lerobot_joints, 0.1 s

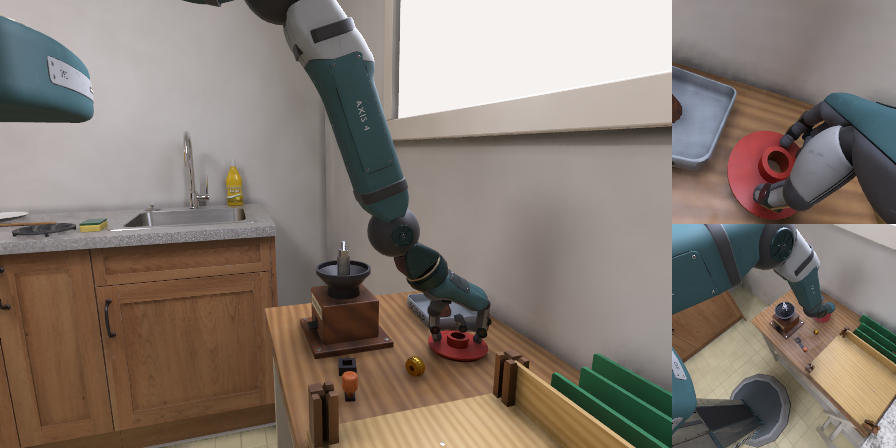R joints 8 88 72 -20 25, 682 -63 874, 13 24 -96, 88 -48 0, 33, tips 15 13 124, 16 80 125, 6 44 74. Torso joints 936. Base. Camera 271 -562 1189, 35 92 -19, 93 -36 -1
{"j1.pos": 8.3, "j2.pos": 88.4, "j3.pos": 72.1, "j4.pos": -20.3, "j5.pos": 25.4, "grip.pos": 35, "thumb_x.pos": 15.4, "thumb_y.pos": 13.4, "thumb_z.pos": 124.4, "index_x.pos": 15.6, "index_y.pos": 79.8, "index_z.pos": 125.1, "middle_x.pos": 6.4, "middle_y.pos": 43.7, "middle_z.pos": 74.1, "t1.pos": 936.2, "forward.pos": 0.0, "left.pos": 0.0, "turn_left.pos": 0.0}

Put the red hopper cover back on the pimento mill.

{"j1.pos": 8.4, "j2.pos": 88.4, "j3.pos": 72.1, "j4.pos": -20.4, "j5.pos": 25.4, "grip.pos": 29, "thumb_x.pos": 15.4, "thumb_y.pos": 18.5, "thumb_z.pos": 124.4, "index_x.pos": 15.5, "index_y.pos": 74.7, "index_z.pos": 125.1, "middle_x.pos": 6.4, "middle_y.pos": 43.9, "middle_z.pos": 73.5, "t1.pos": 936.2, "forward.pos": -0.1, "left.pos": 0.0, "turn_left.pos": 0.0}
